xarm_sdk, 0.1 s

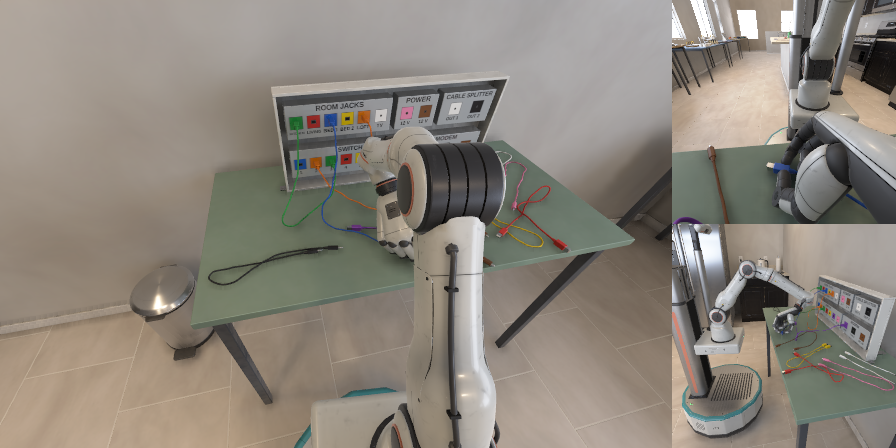R 473 -138 6, -16 -54 -83, -96 27 1, 0, tips 23 52 153, 26 81 157, 9 62 94, -14 58 84, -30 58 76. Base. Camera 23 148 583, 71 -7 -70, -10 -100 0
arm.set_servo_cartesian([473.2, -138.3, 6.1, 179.6, -34.2, -105.4])
arm.set_gripper_position(0)
arm.move_thumb(23.1, 52.4, 153.5)
arm.move_index(26.0, 81.0, 156.6)
arm.move_middle(9.1, 62.0, 93.6)
arm.move_ring(-13.6, 57.5, 83.7)
arm.move_little(-30.3, 57.8, 75.5)
base.move(0.0, 0.0, 0.0)

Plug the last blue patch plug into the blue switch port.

arm.set_servo_cartesian([473.0, -137.9, 16.9, 179.6, -34.3, -105.5])
arm.set_gripper_position(2)
arm.move_thumb(28.0, 77.0, 139.4)
arm.move_index(31.0, 55.9, 140.1)
arm.move_middle(9.1, 62.0, 91.0)
arm.move_ring(-14.2, 58.4, 81.0)
arm.move_little(-30.1, 58.4, 73.6)
base.move(0.2, 0.0, 0.0)
